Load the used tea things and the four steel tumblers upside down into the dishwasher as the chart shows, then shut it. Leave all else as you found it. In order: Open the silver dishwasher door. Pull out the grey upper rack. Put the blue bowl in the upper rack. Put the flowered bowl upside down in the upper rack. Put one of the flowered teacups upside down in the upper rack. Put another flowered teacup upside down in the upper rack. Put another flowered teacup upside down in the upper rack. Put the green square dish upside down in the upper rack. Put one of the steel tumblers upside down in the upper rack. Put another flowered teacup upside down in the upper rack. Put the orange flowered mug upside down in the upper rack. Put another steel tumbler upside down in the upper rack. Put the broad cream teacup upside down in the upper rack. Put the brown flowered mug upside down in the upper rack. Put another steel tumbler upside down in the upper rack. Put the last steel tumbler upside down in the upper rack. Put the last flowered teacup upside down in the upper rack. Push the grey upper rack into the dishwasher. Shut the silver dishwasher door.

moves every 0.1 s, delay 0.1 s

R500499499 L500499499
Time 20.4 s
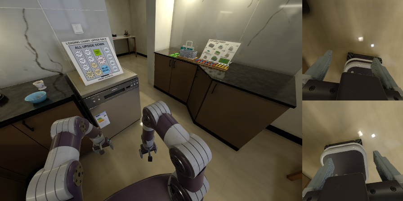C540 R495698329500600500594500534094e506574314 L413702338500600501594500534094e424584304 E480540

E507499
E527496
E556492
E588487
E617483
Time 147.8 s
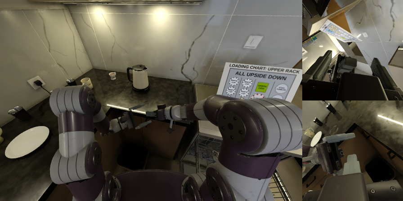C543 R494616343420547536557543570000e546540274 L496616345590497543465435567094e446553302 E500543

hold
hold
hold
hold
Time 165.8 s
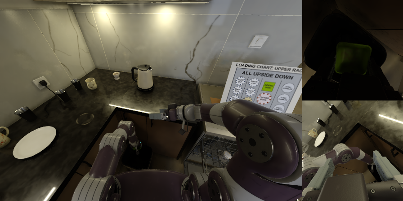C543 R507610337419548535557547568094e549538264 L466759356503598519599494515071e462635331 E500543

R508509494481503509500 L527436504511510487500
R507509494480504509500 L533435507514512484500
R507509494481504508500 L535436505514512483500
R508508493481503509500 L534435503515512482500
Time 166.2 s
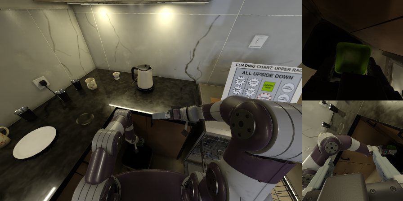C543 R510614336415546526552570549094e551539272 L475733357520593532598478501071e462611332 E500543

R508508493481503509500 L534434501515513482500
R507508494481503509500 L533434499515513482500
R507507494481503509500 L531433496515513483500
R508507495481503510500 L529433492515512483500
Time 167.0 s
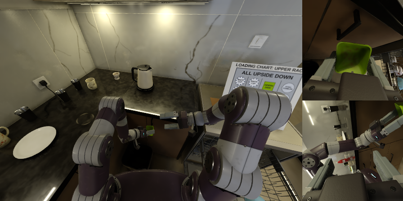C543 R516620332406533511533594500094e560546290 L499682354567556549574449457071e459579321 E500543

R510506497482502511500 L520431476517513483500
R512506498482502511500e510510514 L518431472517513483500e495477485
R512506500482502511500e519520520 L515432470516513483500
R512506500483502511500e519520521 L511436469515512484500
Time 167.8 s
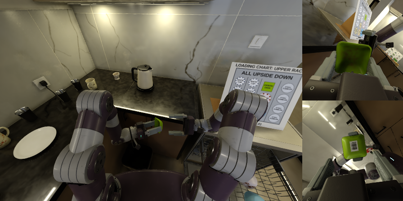C543 R526627331400507507503587451094e572559304 L512629332594503533531454417071e456560306 E500543

Le500501499
R499499499
hold
hold
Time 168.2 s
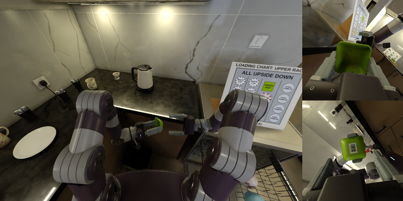C543 R526626331400507507503587451094e573559304 L512629332595501533529454416071e456560306 E500543

hold
L499500500
R499500500
L499499499
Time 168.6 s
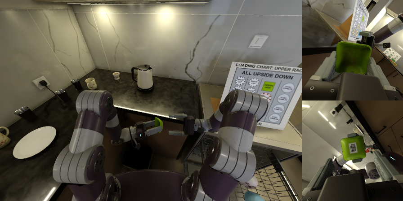C543 R526626331400507507503587451094e573559304 L512628332594500533529454416071e456560306 E500543

R499499499
hold
hold
R484501499
R469503500499500500500
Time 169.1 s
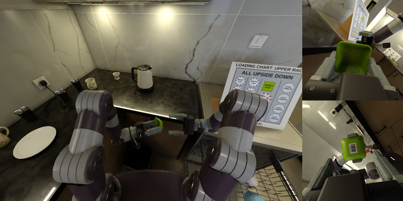C543 R525626332400507507503587451094e572559304 L512628332594501533529454416071e456560306 E500543

R464503501
R468502501
R474501501
R481500500500501500500
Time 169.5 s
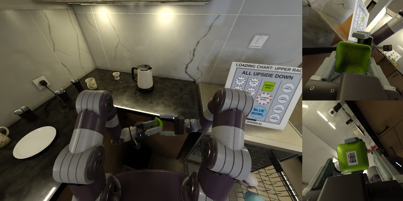C543 R513628332400507506503587450094e565559307 L512628332594500533529454416071e456560306 E500543

R489500500
hold
hold
R500499499500500500460
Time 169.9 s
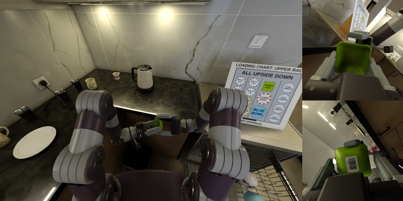C543 R508628332400507507502586450094e561559308 L512628332594500533529454416071e456560306 E500543

R500499499500500500460
R500499499500500500460
R500499499500500500490
R500499499500500500490
R500499499501500500490
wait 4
L499499499500500500523
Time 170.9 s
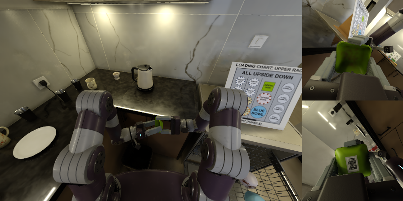C543 R508628332400507507502587450071e561559308 L512628332594500533529455416071e456560306 E500543

R500500499500500500500
hold
hold
R507499499 L489499495
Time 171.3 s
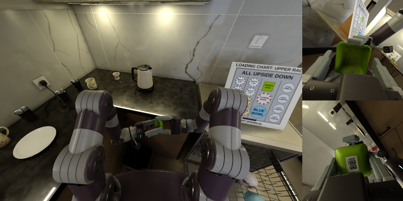C543 R508628332400507507502587450071e561559308 L512628332595500533529455416094e456560306 E500543

R521499498501500499500 L470499489
R532505500504501496500 L452498490500498501500
R536516503507502492500 L442497499501494504500
R536524505510503488500 L440497513501488507500
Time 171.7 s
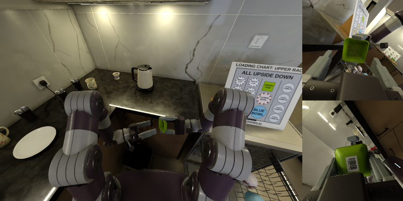C543 R514628332401508508503587451071e566559306 L504628330594501533530454416094e446559304 E500543

R537526504511504486500 L440497526501484509500
R538526500511504486500 L439496532501481511500
R539525497510504486500 L437496531500479512500
R540524494509503485500 L435496526499478511500
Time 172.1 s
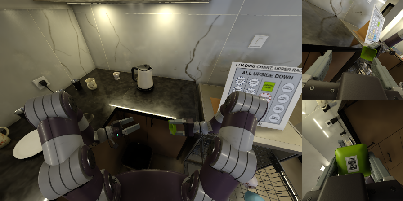C543 R532639334404524516517592465071e576562304 L475627338584512553553461425094e433554294 E500543

R540523491508503485500 L433496521498478510500
R540522490508503486500 L431496516497478510500
R540521489507503486500 L429496512497478509500
R540520488506503486500 L428496506496478508500
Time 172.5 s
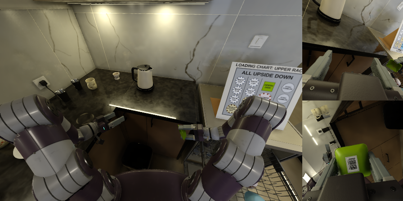C543 R546648332410538523532591474071e585563299 L451626347565523573575468443094e429549284 E500543

R540519487505503486500 L429497501496478508500
R540518486505503486500 L429496495495478507500
R541518486505503487500 L428496490495478506500
R541519487504502487500 L429496485495478506500
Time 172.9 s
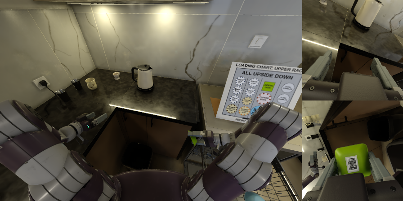C543 R564657327420551531547586480071e592563292 L421625349537533587592475470094e427547276 E500543

R542519487503502487500 L430497481494478505500
R542518487503503487500 L432496476494478505500
R542518488503503488500 L435496471494478504500
R542519488502502488500 L436496466494477503500
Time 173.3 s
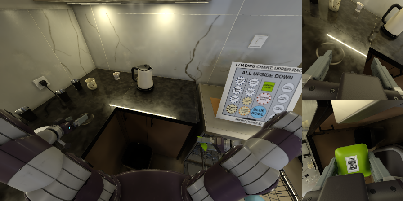C543 R583665321433563539563576484071e599566285 L389623341504543590598481505094e425545270 E500543

R543519489502503488500 L438496462494477503500
R543519490502503488500 L441496458495477503500
R543518491501503488500 L444496454495478502500
R543519492501502488500 L448497451495478501500
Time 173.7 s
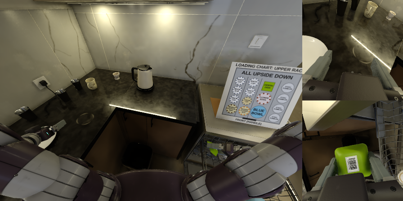C543 R601673317445571543573566484071e605570280 L364622325475549584592486536094e424544265 E500543

R543519493501502488500 L451497448495478501500
R544520494500503488500 L454496444495478501500
R544520495500503489500 L458496441495478500500
R544520496500503489500 L461496439495478500500
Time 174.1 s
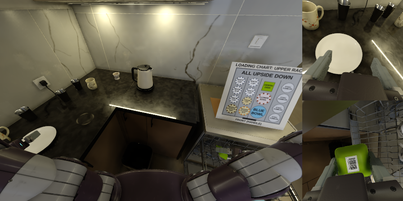C543 R619681314458579546582554482071e611576277 L343621304451553569577490563094e423544260 E500543

R543520497500503489500 L465496437495478500500
R543520497500503489500 L470496435496478500500
R544521498500503489500 L474496433496477500500
R544521499500502489500 L478496431496477500500
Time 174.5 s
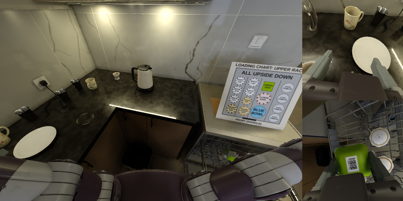C543 R637690312471583547588542479071e617585275 L329619278434557548555494583094e422544255 E500543

R543521499499502489500 L482496431496478499500
R543521500499503489500 L486496430497478499500
R543521500499503489500 L490496429497478499500
R542520500499503489500 L493497429497478499500
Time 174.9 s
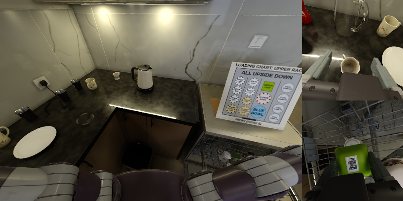C543 R655699312484587547593529477071e621595274 L322618249423560523527497596094e421545250 E500543

R540521500499503490500 L493497428497479499500
R536522500499502491500 L484501435498482499500
R529525500499502492500 L468505447498487500500
R520526500499502494500 L454509459499492500500
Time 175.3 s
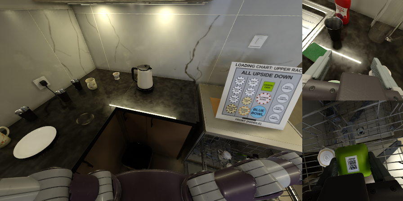C543 R671708312497589546595517474071e624609274 L318617221421562500499499600094e418547243 E500543

R511525501 L447511470
R504525501 L446511477499498501500
R501524500 L450509482
R500518500 L464505487
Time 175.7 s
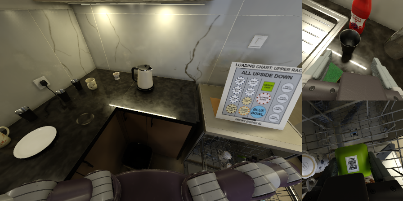C543 R677719312501589545595512472071e626622274 L298622207422562494493500600094e402560236 E500543

R501509501 L482502494
R501502501
hold
hold
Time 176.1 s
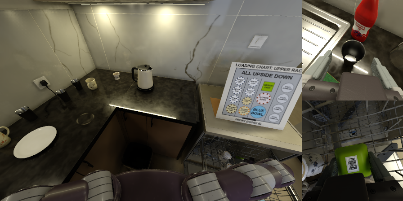C543 R677724312502589545595512472071e625627274 L289624203422562494492500600094e395568233 E500543

hold
hold
R501499502 L499500502
hold
R500500501
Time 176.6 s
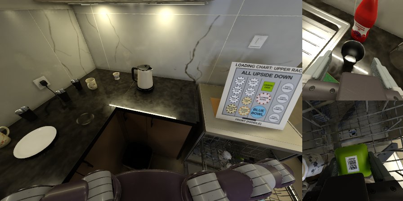C543 R677724312502589545595512472071e625627274 L289624204421561494492500600094e395568233 E500543

L499499501
hold
hold
R499502501 L500500500
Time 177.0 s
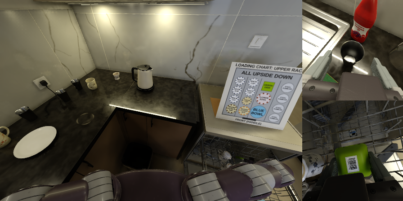C543 R677724312502589545595512472071e625627275 L289624204421561494492500600094e395568233 E500543

R499504501
R499506501
R499505501
R499506501
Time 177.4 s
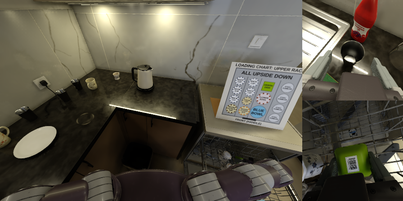C543 R677725312502589545595512472071e625629275 L289624204421561494492500600094e395568233 E500543

R499506500
R500506500
R500500500
hold
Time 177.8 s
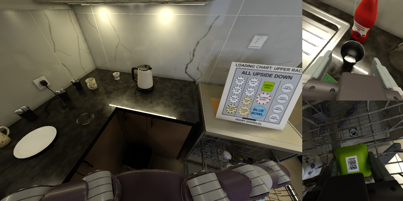C543 R677727313501589546595513472071e625631274 L289624204421561494492500600094e395568233 E500543

hold
hold
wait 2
R500500500499500499516
hold
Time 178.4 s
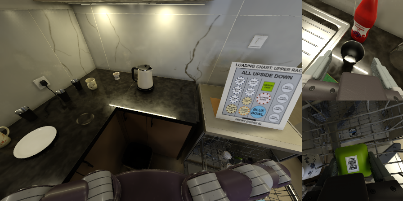C543 R677726312502589545595512472071e625630275 L289624204421561494492500600094e395568233 E500543

hold
hold
R500498500 L494504500
R499492497 L481512499
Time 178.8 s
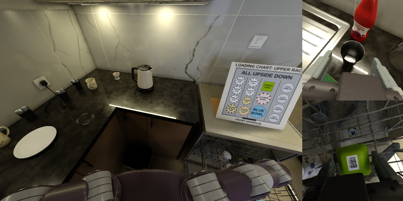C543 R677726312503589545595511472086e625629275 L288624204421561494492500600094e395568233 E500543

R500483493 L471519498
R500475490 L468522498500500500500
R499472489 L472520499
R499471490 L479516499
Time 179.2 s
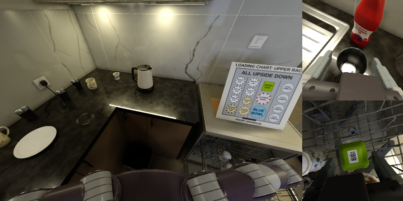C543 R677720309503589545595511472087e626622273 L279631203422562494492500600094e387582231 E500543

R500477493 L486509500500500501460
R500487497 L493504500500500501460
R500497499 L498500501500500501460
L500500501500500500490
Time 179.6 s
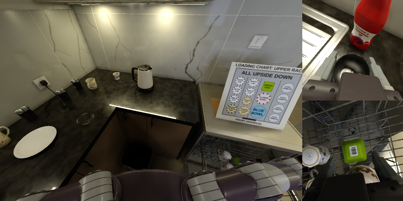C543 R676711306503589545595511472087e626612271 L272635202422562494492500600071e382594230 E500543

L500500501500500500490
R500499501 L500500500500500500490
hold
hold
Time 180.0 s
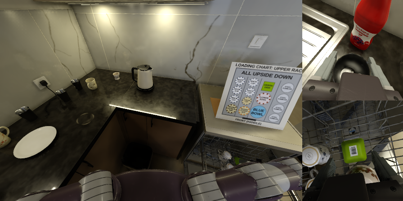C543 R676711306503589545595511472087e626612271 L272635202422562494492500600071e382594230 E500543

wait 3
R496489501500500501500 L513494507
R491478501501499503500 L529488513
R483476502501499505500 L540483516
R472480502501498508500 L545482517
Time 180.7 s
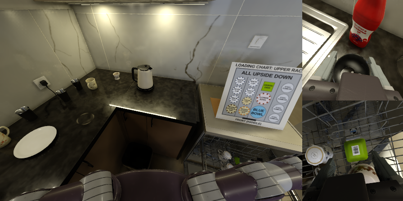C543 R675707306501589545595513472087e626608271 L278634205421561494492500600071e386582232 E500543

R465480502501498509500 L546481520
R462479502500497510500 L546481524500502499500
R462479502500497511500 L539479537499508499500
R461480502500497511500 L529478551498514499500
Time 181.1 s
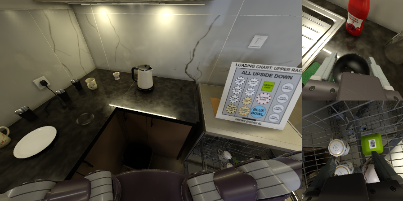C543 R661698307491588546594523475087e622596272 L296626212421561494492500600071e400561238 E500543

R461480502500498511500 L517479563497519499500
R461480502500498511500 L508479569496522499500
R461480502500497511500 L505480572496524499500
R460480503500497511500 L508479572497525500500
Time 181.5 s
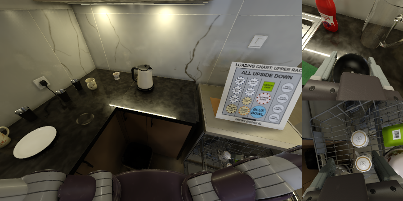C543 R647691307478586546591535477087e618586272 L305618232422562507512504599071e409551246 E500543

R460480503500497512500 L512478572497526501500
R461481504499497512500 L516478573497526502500
R461481504499497512500 L520478573497526502500
R461481505499497511500 L524479572498527502500
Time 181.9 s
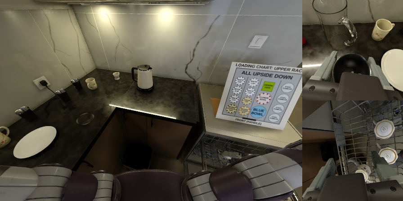C543 R629682308462581544584550480087e614578273 L310609266429562533549511586071e414547254 E500543

R461481505499497511500 L529480571498528503500
R461481506498497512500 L533480569499527504500
R461481507498498512500 L538480568499527504500
R462482508498497512500 L542481565499528503500
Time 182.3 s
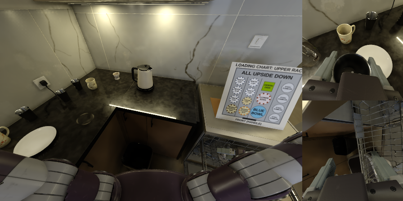C543 R613674310449576541577562482087e609572276 L322601295443561555577516562071e420544260 E500543

R461482508498497512500 L547482562500529504500
R461481508497497512497 L551483560501529504500
R462481509497497512500 L555484556502528504500
R462482510497497513500 L558486553502528504500
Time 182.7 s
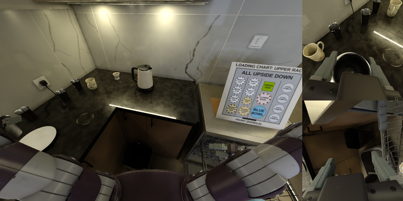C543 R599668313438569537568571482087e604568280 L338595318461559570592521533071e426542264 E500543

R463482511496497513500 L561487548503528504500
R463482511496497513500 L565488545504529504500
R463482512496498512500 L568490540505529504500
R463481513495498512500 L571492535506529503500
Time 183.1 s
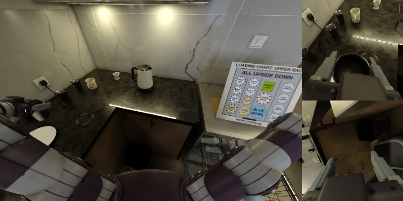C543 R581660318424558530554582480084e599565285 L366590341491555583596528492071e431540267 E500543

R464481513495497513500 L573495529506529503500
R464481513495497513500 L575496524507529502500
R465481513494497513500 L577498518508529501500
R465481513493497513500 L577500512508528501500
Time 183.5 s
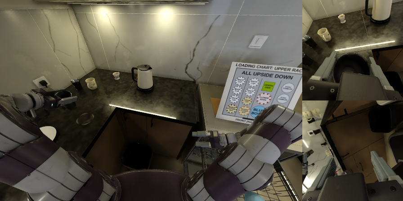C543 R568653323415548524542587476084e593564292 L392588353519550585586534461071e437539269 E500543

R465481513493497514500 L578502507509528500500
R465480513492497514500 L579504501510528499500
R466479512492497514500 L578506495510528498500
R466478512491497514500 L576508489510527497500
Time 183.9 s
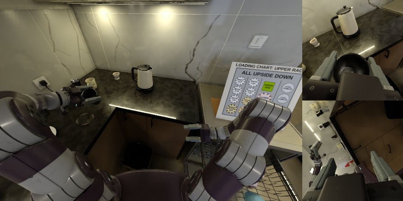C543 R553646329407533515527591468084e587564300 L424589358550540576565541436071e441539270 E500543

R466477511490497514500 L575511483511527495500
R466477511490497514500 L574513477511527493500e501502515
R467476509489497514500e491502510 L571515472511526492500e500503521
R468476507488497513500 L567516468511525491500
